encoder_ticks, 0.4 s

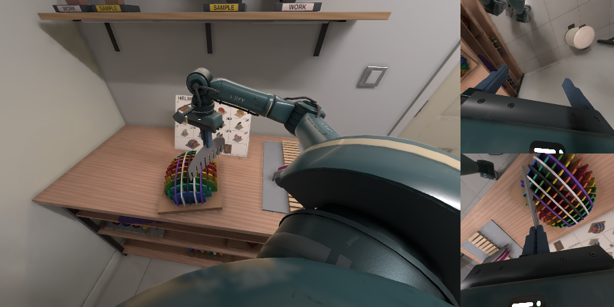R joints 71 57 -59 98 -98 106 -66, 469 -323 244, -1 1 -100, 98 22 -1, 3. L joints 169 73 -126 120 -51 115 -131, 271 330 458, 1 0 -100, 0 100 0, 110. Torso joints 469. Base. Head -45 41. Camera 89 -60 586, 54 -54 -65, -71 -71 0
2851,2699,1379,3159,931,3253,1296,3,3972,2875,618,3409,1468,3354,553,110,469,0,0,2048,1537,2509

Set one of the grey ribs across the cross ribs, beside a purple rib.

2921,2570,1308,3027,906,3241,1104,0,3972,2875,618,3408,1468,3354,553,110,469,0,0,2048,1537,2509
